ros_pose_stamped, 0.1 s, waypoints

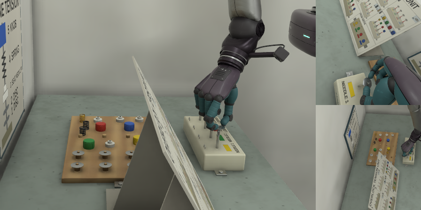R 333 119 72, -1 0 -100, 64 77 -1, 11, tips 18 28 107, 18 64 108, 6 45 63, -10 43 56, -22 42 51. Base. Camera 511 1062 423, -4 -95 -30, -100 3 5
pose: {position: {x: 0.3331, y: 0.1193, z: 0.0722}, orientation: {x: -0.341, y: -0.940, z: 0.002, w: 0.002}}
gripper: {position: 0.0111}
thumb: {thumb_x: 0.0175, thumb_y: 0.0283, thumb_z: 0.1068}
index: {index_x: 0.0177, index_y: 0.0640, index_z: 0.1082}
middle: {middle_x: 0.0062, middle_y: 0.0447, middle_z: 0.0628}
ring: {ring_x: -0.0099, ring_y: 0.0429, ring_z: 0.0560}
little: {little_x: -0.0217, little_y: 0.0416, little_z: 0.0512}
base: {forward: 0.0000, left: 0.0000, turn_left: 0.000}

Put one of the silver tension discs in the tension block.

pose: {position: {x: 0.3330, y: 0.1194, z: 0.0674}, orientation: {x: -0.343, y: -0.939, z: -0.001, w: 0.002}}
gripper: {position: 0.0000}
thumb: {thumb_x: 0.0175, thumb_y: 0.0323, thumb_z: 0.1045}
index: {index_x: 0.0179, index_y: 0.0593, index_z: 0.1061}
middle: {middle_x: 0.0062, middle_y: 0.0448, middle_z: 0.0627}
ring: {ring_x: -0.0100, ring_y: 0.0432, ring_z: 0.0558}
little: {little_x: -0.0211, little_y: 0.0408, little_z: 0.0518}
base: {forward: 0.0000, left: -0.0005, turn_left: 0.000}
